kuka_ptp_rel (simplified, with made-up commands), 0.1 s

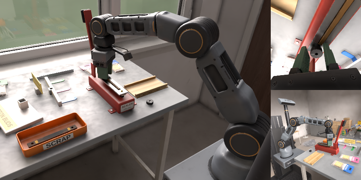R joints -22 34 68 0 78 162, 562 199 85, -1 0 -100, -64 77 0, 34. Torso joints 240. Camera -150 563 504, 69 -50 -53, -56 -83 5

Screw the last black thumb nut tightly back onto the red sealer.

PTP_REL {A1 0.01, A2 -0.70, A3 -0.76, A4 -0.04, A5 1.46, A6 -6.23}
